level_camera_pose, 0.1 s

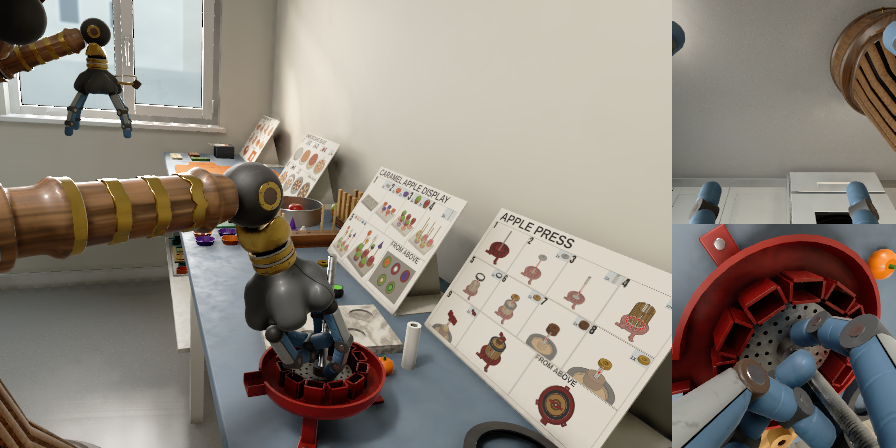R 4 399 614, 35 92 15, 88 -27 -38, 0, tips 0 35 121, 25 -4 179, -5 25 179, 18 0 148. L -724 192 1499, 0 100 0, 92 0 -40, 195, tips 0 110 179, 110 0 179, 0 -110 179, -110 0 179. Base. Camera 479, 3 28 96, 100 -9 0
R501600403535592515588473462000t500500500i500500500m500500500r500500500 L319548625500600500592500460195t500500500i500500500m500500500r500500500 B500500500

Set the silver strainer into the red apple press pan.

R501601403534593515589474462000i491506496m506491496r501500499
